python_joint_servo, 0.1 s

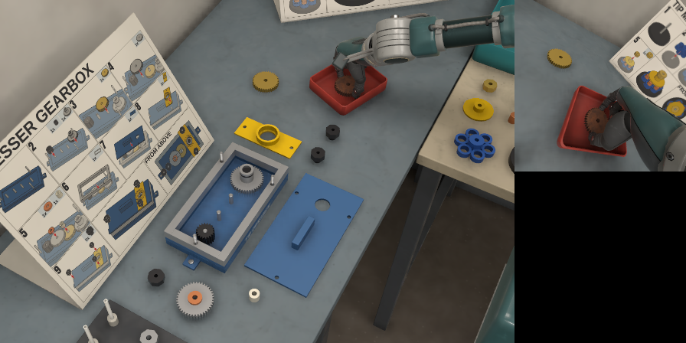R joints 79 82 -102 96 48 -49 71, 512 -494 18, 0 0 -100, 82 -57 0, 31, tips 14 15 124, 15 77 125, 6 45 62, -10 42 56, -22 42 51. Torso joints 702. Base. Camera 171 486 1043, 30 -53 -79, -87 -50 0
arm.servo_j([1.386, 1.432, -1.776, 1.675, 0.833, -0.852, 1.234])
arm.gripper.move(0.031)
arm.move_thumb(0.014, 0.015, 0.124)
arm.move_index(0.015, 0.077, 0.125)
arm.move_middle(0.006, 0.045, 0.062)
arm.move_ring(-0.010, 0.042, 0.056)
arm.move_little(-0.022, 0.042, 0.051)
torso.move(0.702)
base.move(0.000, 0.000, 0.000)

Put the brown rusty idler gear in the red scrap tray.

arm.servo_j([1.382, 1.427, -1.779, 1.667, 0.831, -0.846, 1.235])
arm.gripper.move(0.016)
arm.move_thumb(0.016, 0.027, 0.123)
arm.move_index(0.016, 0.066, 0.123)
arm.move_ring(-0.010, 0.043, 0.056)
arm.move_little(-0.021, 0.042, 0.051)
